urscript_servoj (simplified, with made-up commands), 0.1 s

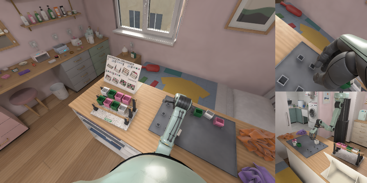R joints 10 17 112 3 -86 -3, 663 -66 166, 9 0 -100, 99 -10 9, 13, tips 20 40 148, 31 72 150, 8 73 150, -13 48 80. Torso joints 714. Base. Camera 105 28 845, 64 24 -73, 35 -94 0
servoj([0.1687, 0.2930, 1.9498, 0.0586, -1.5082, -0.0501])
rq_move(225)
set_thumb([0.020, 0.040, 0.148])
set_index([0.031, 0.072, 0.150])
set_middle([0.008, 0.073, 0.150])
set_ring([-0.013, 0.048, 0.080])
set_torso([0.714])
set_base([0.000, 0.000, 0.0000])

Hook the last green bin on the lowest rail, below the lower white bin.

servoj([0.2568, 0.3317, 1.8474, 0.1070, -1.4435, -0.1254])
rq_move(224)
set_thumb([0.020, 0.041, 0.148])
set_index([0.031, 0.071, 0.150])
set_ring([-0.013, 0.049, 0.079])
